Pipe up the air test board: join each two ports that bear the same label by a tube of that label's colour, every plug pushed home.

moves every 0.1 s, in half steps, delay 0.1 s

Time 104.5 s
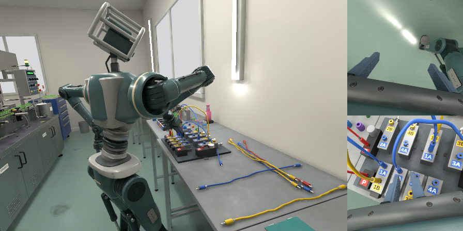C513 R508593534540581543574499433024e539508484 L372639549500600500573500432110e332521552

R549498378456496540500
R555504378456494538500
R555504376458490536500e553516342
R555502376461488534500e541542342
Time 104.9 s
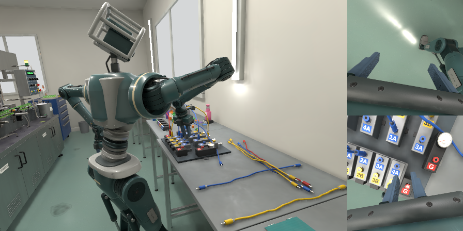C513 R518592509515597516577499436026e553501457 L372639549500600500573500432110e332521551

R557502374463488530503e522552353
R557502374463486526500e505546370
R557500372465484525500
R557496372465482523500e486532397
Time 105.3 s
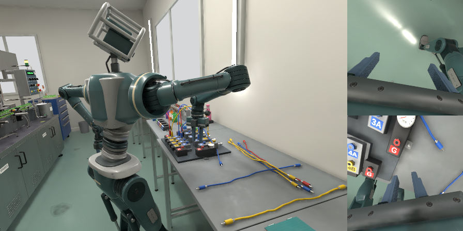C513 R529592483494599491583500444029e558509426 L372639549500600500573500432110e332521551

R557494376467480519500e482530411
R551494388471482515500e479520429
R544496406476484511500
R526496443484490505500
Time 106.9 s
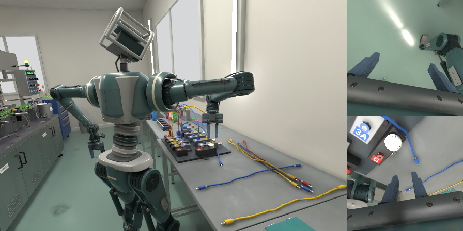C513 R549591495492592461598500479029e570516443 L362639550500600500587500450110e323521543

B507502515
hold
R500500496
hold
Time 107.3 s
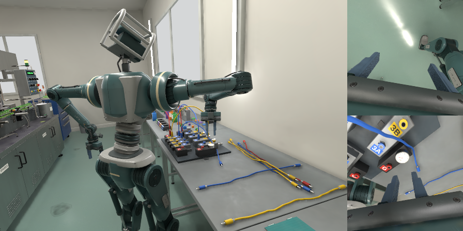C513 R549590502493592461599500483029e573516456 L360639549500600500589500454110e321521540

hold
hold
hold
R509516474496498502500e499516478
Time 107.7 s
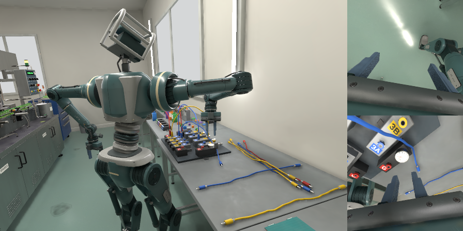C513 R549590502493592461599500483029e573516455 L360639549500600500589500454110e321521540

R518530449490496502500e495526464
R527542421482486501500
R530544411476478503500
R523544425480480501500
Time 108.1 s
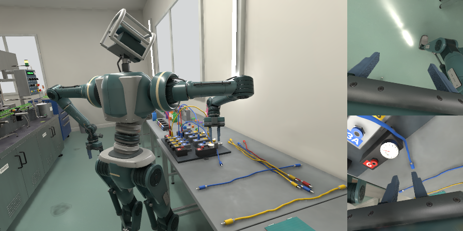C513 R553597490495588453599500490029e573520449 L360639549500600500589500454110e321521540

R514540453488486500500
R507526478
R502510494498498500500
hold
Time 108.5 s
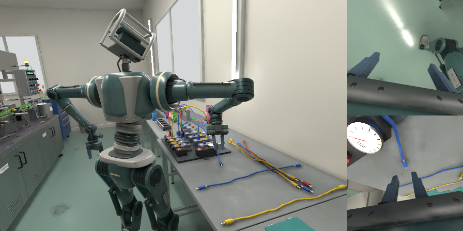C513 R556604481499584446600500498029e572522446 L360639549500600500589500454110e321521540

hold
hold
hold
R500500498
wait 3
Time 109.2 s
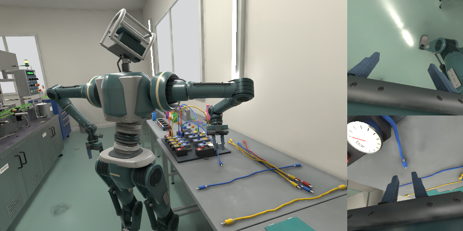C513 R556604481499584445600500498029e572522446 L360639549500600500589500454110e321521540

R500514494
R501528486502498500500e496512492
R501540480e495516488
R501546478502496500500e496516490
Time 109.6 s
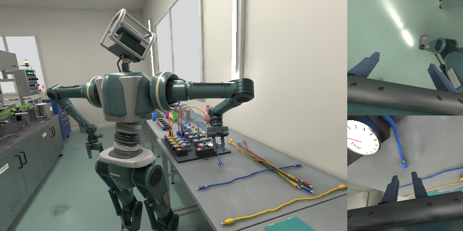C513 R556607480499584446600500499029e572523446 L360639549500600500589500454110e321521540

R503550478e498514496
R503550478502498498500
R501540482
R501526486
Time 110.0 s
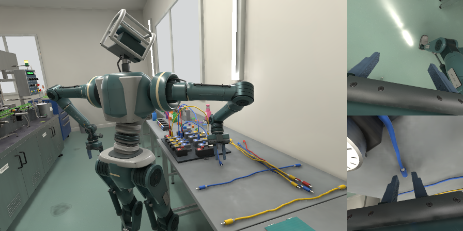C513 R556616475500584446600500501029e571527445 L360639549500600500589500454110e321521540

R500512494
hold
R500502500
hold
R500502500500500500471
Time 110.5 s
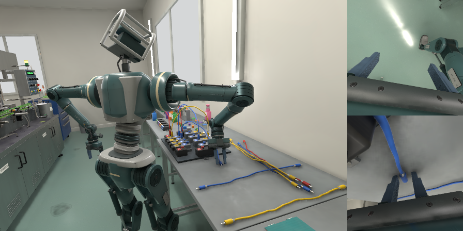C513 R556620473501585447600500501029e571527445 L360639549500600500589500454110e321521540

hold
hold
hold
hold
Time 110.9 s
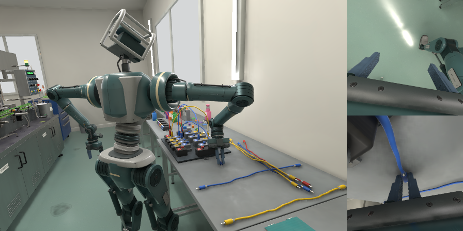C513 R556620473501585447600500501013e571527445 L360639549500600500589500454110e321521540

hold
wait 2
R504468506510498500500
R509434520522492501500
R518416553536480501500
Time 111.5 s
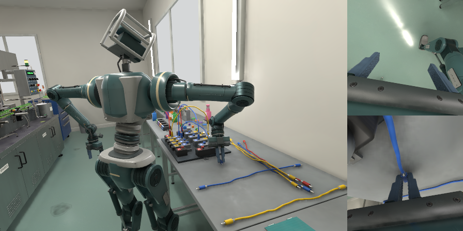C513 R557616475501587451600500502012e571527443 L360639549500600500589500454110e321521540

R528414585544470504500
R535420610548460508500
R537428620546456512500
R535438628543454514500
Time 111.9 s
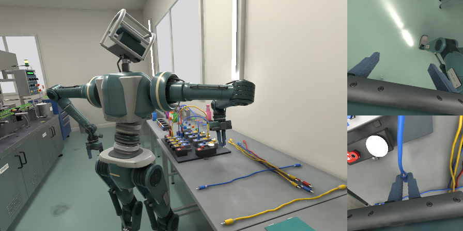C513 R563599493505598480597500525012e566524431 L360639549500600500589500454110e321521540

R531446633543454516500
R524456637541452520500
R518466639537452522500
R510476641535454525500e522490587
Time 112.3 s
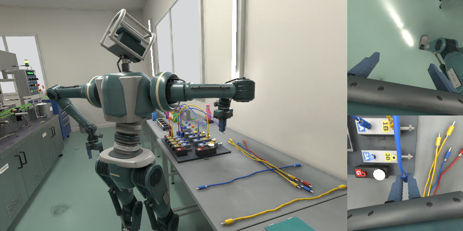C513 R569588520493599509583501556012e569522439 L360639549500600500589500454110e321521540

R498484640533454527500e520492599
R482490637533454531500e516500607
R461498626531456535500e507514610
R433500611528458541500e500524602
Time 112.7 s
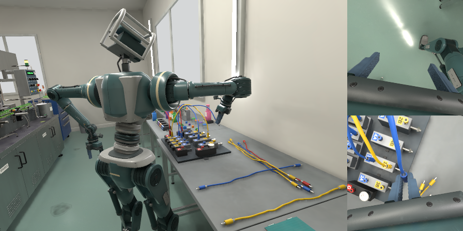C513 R567585549467591525560500580012e574521459 L360639549500600500589500454110e321521541

R408502592524460543500
R387504573522462545500
R374510557520466545500
R370524545514472541500e477554565
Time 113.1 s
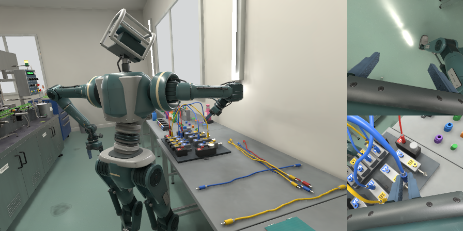C513 R547586567434571525535500594013e573528479 L360639549500600500589500454110e321521540

R378538535511478534500e474552559
R411550522505488520500
R449552512502496508500
R478534503500500502500
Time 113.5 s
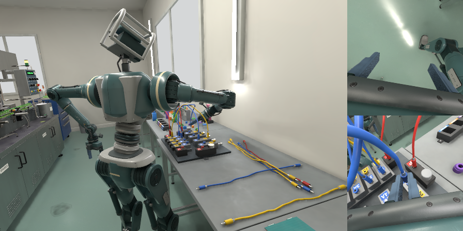C513 R525594573418554519522500598013e568539491 L360639549500600500589500454110e321521540

hold
hold
hold
hold
hold
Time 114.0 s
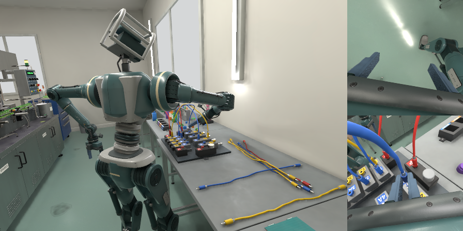C513 R524597574418554519522500597012e567542492 L360639549500600500589500454110e321521541

R502500500
hold
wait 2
R498510502
R498518502
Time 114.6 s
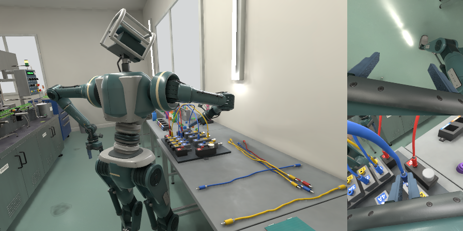C513 R524597574418554519522500597012e567542492 L360639549500600500589500454110e321521541

R498520502
R500512502
R498506502
R496504502
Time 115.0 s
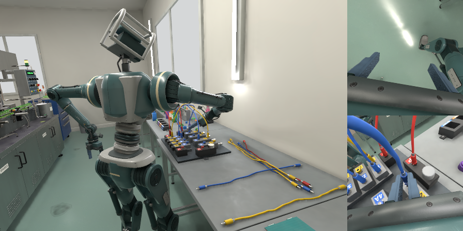C513 R524600574418554519522500597012e566544494 L360639549500600500589500454110e321521541

R498508500
R502512498
hold
hold
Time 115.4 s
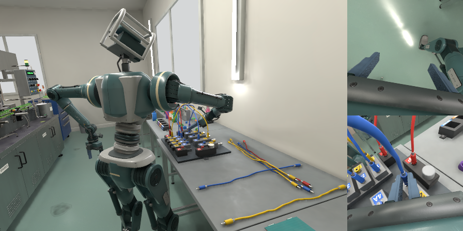C513 R523601574418553519522500597012e565544494 L360639549500600500589500454110e321521541

hold
R500514500
R500522500
R500530500
R500536498
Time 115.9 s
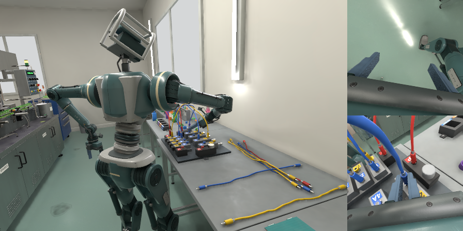C513 R523602574417553519522500597012e565545494 L360639549500600500589500454110e321521541

R500536498
R500526498498500496500
R500514500
R500502500
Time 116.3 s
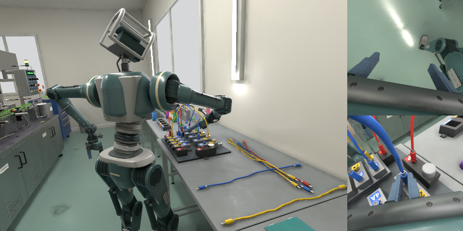C513 R523604574417552519522499598012e564547495 L360639549500600500589500454110e321521541

R500500500
hold
hold
R500500500500500500511
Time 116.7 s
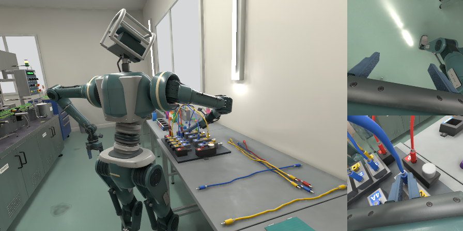C513 R523604574418554519522500598012e565546494 L360639549500600500589500454110e321521540

hold
hold
hold
R516488499500502498500
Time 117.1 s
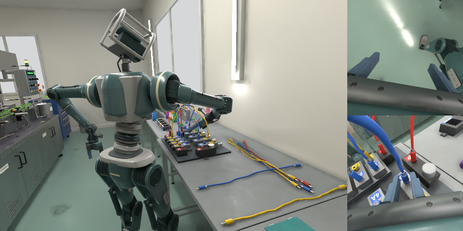C513 R523604574418554519522500598023e565546494 L360639549500600500589500454110e321521540

R542468496500506498500
R568454501498520494500
R584454513496540488500
R587462524493554484500e528452451
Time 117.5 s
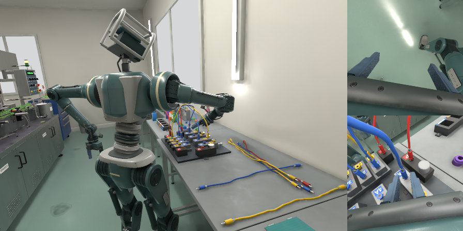C513 R531598574420555523528500596023e567543491 L360639549500600500589500454110e321521540

R579470527491558486500
R571478529491558486503
R567484529489560486500
R565486527487560487500
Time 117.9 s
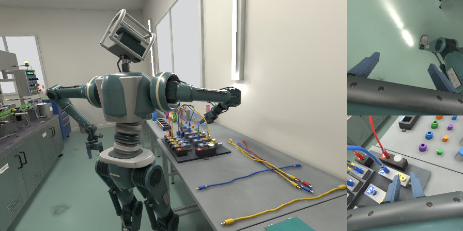C513 R548592579441566548563500578026e572534481 L360639549500600500589500454110e321521540

R561486523484560489500e506450500
R559488518482560489500e502442506
R555488516480558491500e497442518
R552490512480558495500e493442526 Le500502500
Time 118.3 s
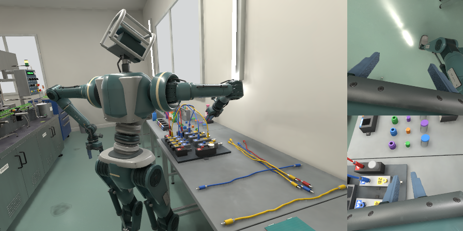C513 R561589584471575559590499544026e573524480 L360639549500600500589500454110e321521540

R550492508478560497500e491448530
R546492502478560497500e487452535
R542490500478560499500e484458539
R538494494476560503503e484472537
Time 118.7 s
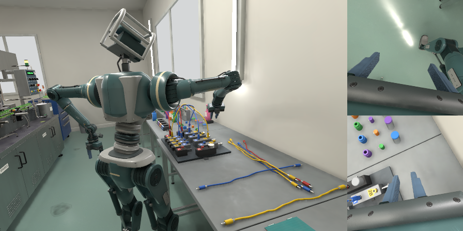C513 R571586586498584554600499504026e571513486 L360639549500600500589500454110e321521540

R534492491476560505500
R529496487478558507500
R525494485478558511500e489504530
R521494481477558513500e489508530
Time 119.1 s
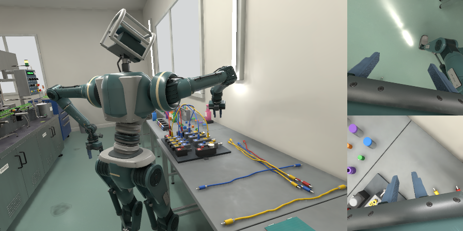C513 R579585584516592536593499463029e568509494 L360639549500600500589500454110e321521540

R517496477479556515500e487500531
R513496477481556517500e487500529
R509492474481556519500e487500523
R503494474483552519500
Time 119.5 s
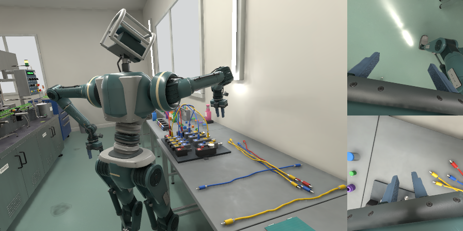C513 R583584580516597515570499429029e565509500 L360639549500600500589500454110e321521540

R501496476487546517500
R499498482491532514500
R500500490496516508500
hold
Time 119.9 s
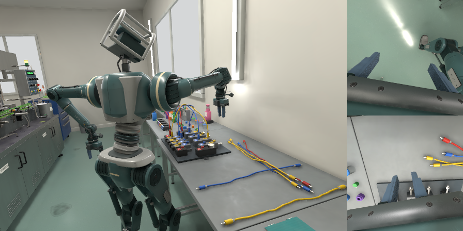C513 R583583575507600502544499410029e564510502 L360639549500600500589500454110e321521540

hold
hold
B496499500
B485494500
B470488499
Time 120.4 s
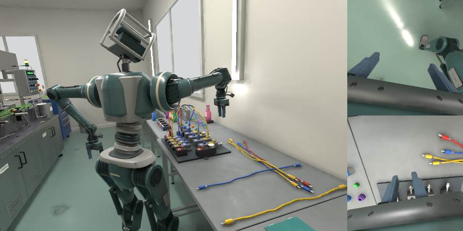C513 R583583575506600501542499409029e564510502 L360639549500600500589500454110e321521540

B457483499
B450481499
B449481500
B455483500
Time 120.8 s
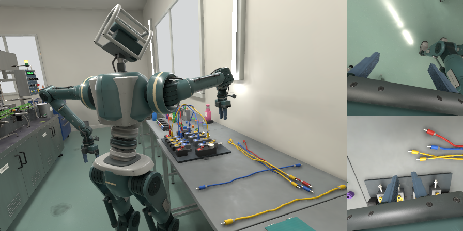C513 R581583557506600501542499409029e562510485 L358639532500600500588500453110e319521523

B466487500
B482493499
hold
hold
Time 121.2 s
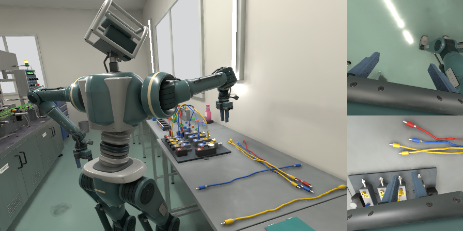C513 R579582541506600502542499409029e560510469 L356639516500600500588500453110e317521508

hold
hold
hold
hold
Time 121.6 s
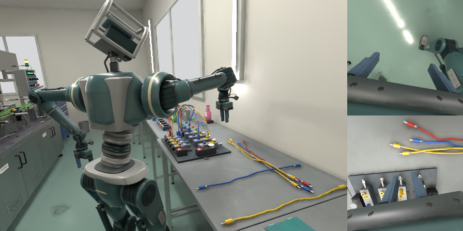C513 R579583542506600502542499409029e560510470 L357639517500600500588500453110e317521508

R500500500500502500500
R502502494498516504500
R504504490496530510500
R504508488495544516500
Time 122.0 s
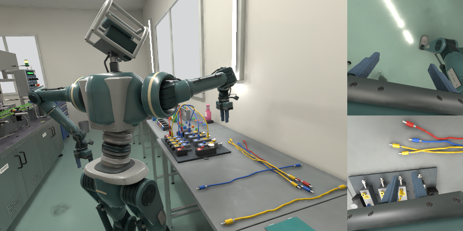C513 R580583542505600501538499407029e560511470 L357639517500600500588500453110e317521508

R505510486497554520500
R507512486499558522500
R508510488501558522500
R508512490501556522500e504510488
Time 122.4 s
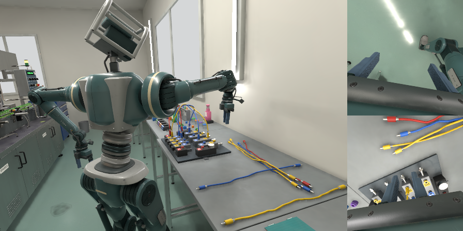C513 R581585539492600500503500400029e561514470 L357639517500600500588500453110e317521508

R506512492503556520500e509508482
R506512496507556520500
R508514498509556520500
R510516498513556521500
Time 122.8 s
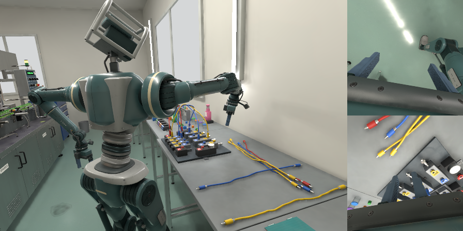C513 R582587537478597508463500407029e563517466 L357639517500600500588500453110e317521508

R510518500515556521500
R512518500517558519500
R514518505519556517500
R514522505521556517500e516510445
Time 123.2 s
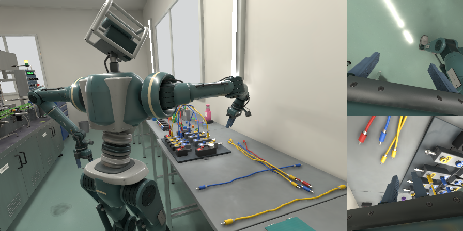C513 R584591537472592529429500430029e567521457 L357639517500600500588500453110e317521508

R516524507523554515500
R518526507524554511500
R520530507526554509500
R522534511528554507500
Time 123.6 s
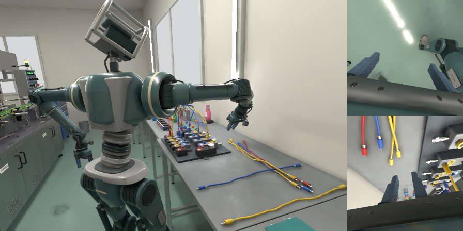C513 R587596539480582553407500463029e569524446 L357639517500600500588500453110e317521508

R523540513528552505500
R519544515524542501500
R513542515516528499500
R508526510508516498500
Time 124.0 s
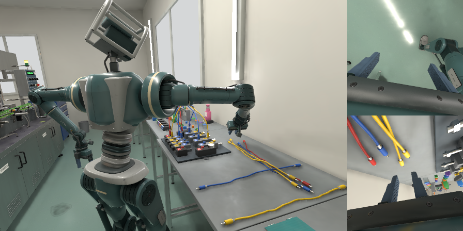C513 R591604541499570571400500498029e570529440 L357639517500600500588500453110e317521508

R504508506504506500500
hold
hold
R501514514502496500500
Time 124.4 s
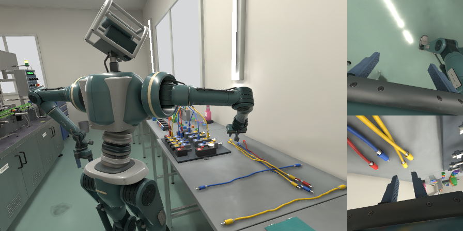C513 R592607543504567574400500505029e569531441 L357639517500600500588500453110e317521508

R501532530504492498500
R500550542506490498500
R502554546508490500500
R500548538
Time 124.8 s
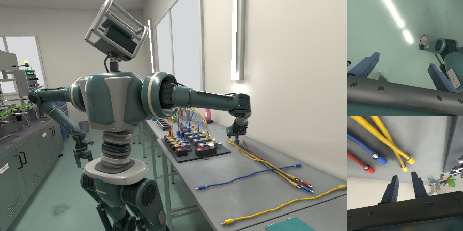C513 R592613548501565576400501500029e567540445 L357639517500600500588500453110e317521508

R501534528502498500500e475550533
R501514516
R500508504
hold
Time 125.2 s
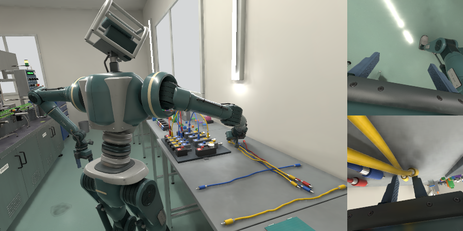C513 R592620554498563577400500497030e562551452 L357639517500600500588500453110e317521508

hold
R500506500500498500471
hold
R498506500498500500500
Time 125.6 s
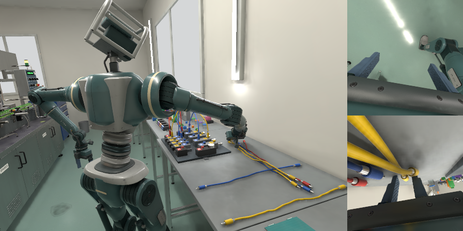C513 R592620554498563578400501497025e562551452 L356639517500600500588500453110e317521508

hold
hold
hold
R496470500492498500500
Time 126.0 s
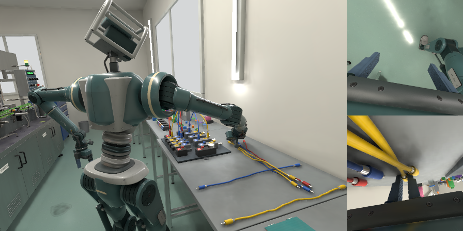C513 R592620554499563578400501498012e562551452 L356639517500600500588500453110e317521508

R492432496486496499500
R487394487480494499500
R473382473472492499500
R470376463472490499500
